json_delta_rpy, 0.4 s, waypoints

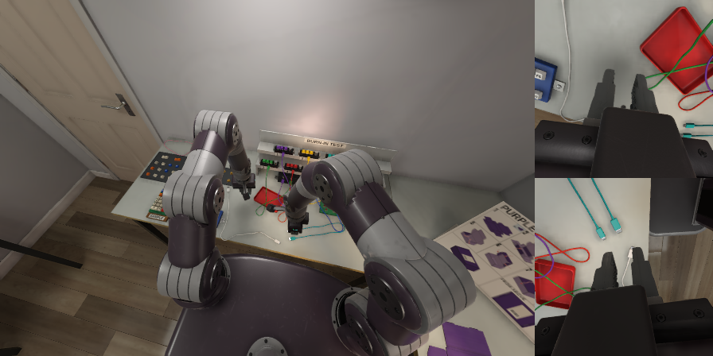R 322 -23 165, 0 -9 -100, -99 -12 1, 21. L 468 222 130, 12 3 -99, 24 -97 0, 23. Base. Camera 13 17 908, 57 13 -81, 22 -98 0

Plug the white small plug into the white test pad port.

{"right": {"position": {"x": -9.6, "y": 66.2, "z": -90.1}, "rotation": {"roll": 0.7, "pitch": 0.1, "yaw": -26.3}}, "left": {"position": {"x": 53.4, "y": 135.6, "z": -40.7}, "rotation": {"roll": 0.9, "pitch": -1.2, "yaw": 5.6}}, "base": {"forward": -0.1, "left": 0.0, "turn_left": 0.0}}
